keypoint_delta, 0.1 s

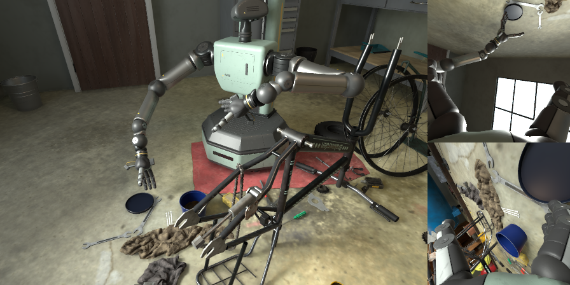R -348 863 991, 18 67 -72, 2 73 69, 126, tips 0 -90 136, 23 88 138, 0 88 138, -23 88 138. L 3 502 997, -82 54 21, -22 5 -97, 126, tips 0 102 125, 23 -101 129, 0 -101 129, -23 -102 129. Camera 1002, -1 53 85, 100 2 0

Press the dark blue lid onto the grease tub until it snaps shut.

R477516486474540508469511535t500500499i500500500m500500500r500500500 L500500500t500500500i500499499m500499499r500501501
